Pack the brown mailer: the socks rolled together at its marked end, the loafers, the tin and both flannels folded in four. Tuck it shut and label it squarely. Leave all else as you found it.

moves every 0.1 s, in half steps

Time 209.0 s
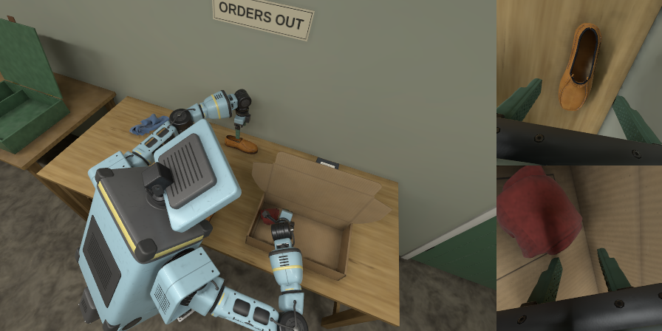C552 R559758375524573564526431568051e545721262 L504734490500600500529500596100e436690454

R499452477487500505500
R496442473483500508500
R495444475480506511500
R492454480480510515500
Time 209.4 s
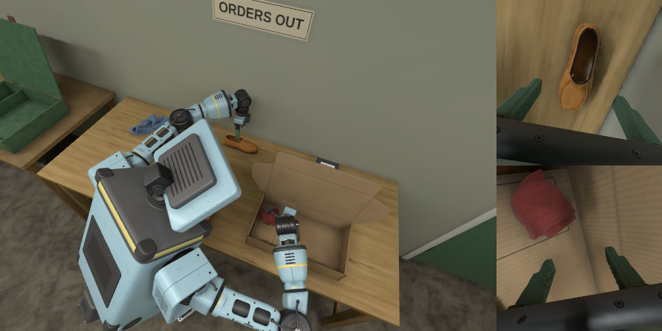C552 R559747370522580556530440574070e547715263 L504734490500600500529500596100e436690454

R488458482480512515500
R488460482478512514500
R487462484481510514500e510470531
R490466486484510513500
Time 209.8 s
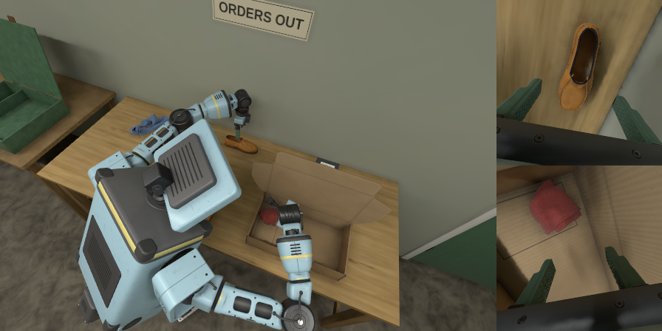C552 R556737366515591540543458580070e549709270 L504734490500600500529500596100e436690454

R493474488486508510500
R495482494491504506500
R497492498496502502500
hold
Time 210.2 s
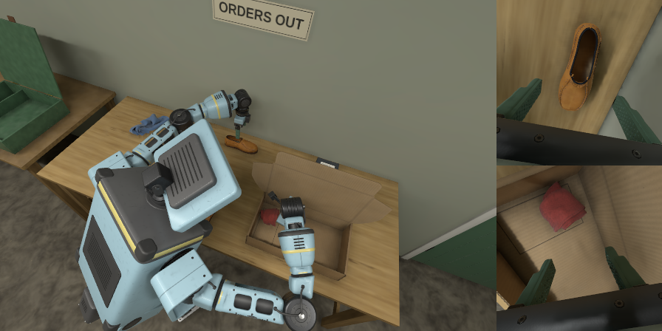C552 R555733364512594532549466580070e550706273 L504734490500600500529500596100e436690454

R501500498
hold
R497500501499502502526
R487500501498508503500
R474500502497514505500
